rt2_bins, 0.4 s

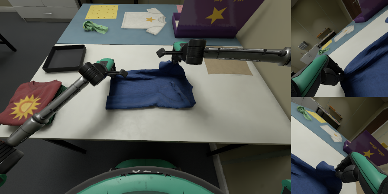R 587 -138 892, 25 -1 -97, 97 0 25, 0, tips 14 40 125, 21 50 126, 4 49 126, -13 47 122, -28 49 109. L 556 162 831, 26 -1 -97, -97 0 -26, 0, tips 15 -38 125, 22 -51 126, 2 -48 125, -12 -47 122, -28 -49 109. Base. Head 0 51. Camera 122 0 1297, 54 0 -84, 0 -100 0

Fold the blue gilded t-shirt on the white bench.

0 120 128 132 128 123 128 255 128 128 128 128 128 128 128 128 128 128 128 128 128 128 128 127 128 129 128 124 128 255 128 128 128 128 128 128 128 128 128 128 128 128 128 128 128 128 128 128 128 128
